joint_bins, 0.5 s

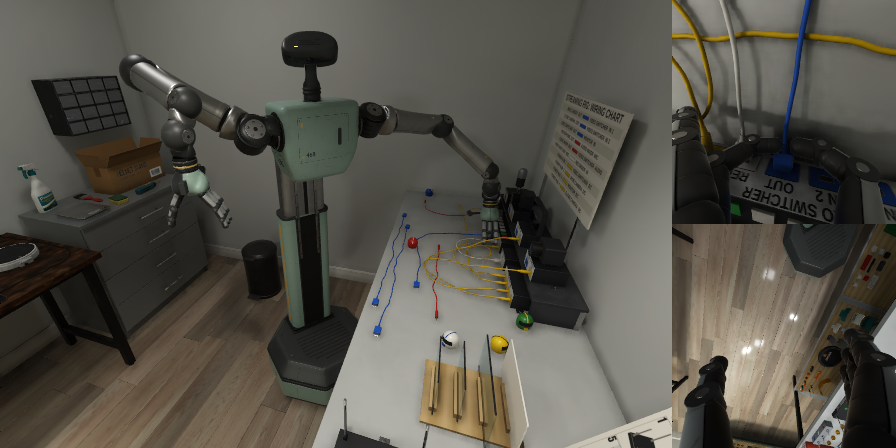R joints 31 130 -27 136 -72 30 56, 269 -468 367, 0 0 -100, 42 91 0, 126, tips 0 -75 145, 23 74 147, 0 74 147, -23 74 147. L joints 54 82 -98 62 -37 21 32, 376 703 8, 20 -8 -98, -65 74 -19, 6, tips 0 15 127, 23 -94 136, 0 -9 127, -23 -96 134. Torso joints 820. Base. Camera 1148 -525 764, -77 43 -46, 50 87 -2

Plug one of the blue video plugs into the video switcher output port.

127 127 129 128 128 128 129 255 128 128 128 128 128 128 128 128 128 128 128 128 129 122 128 117 125 132 125 0 128 126 128 128 134 132 128 131 127 128 133 132 128 128 128 128
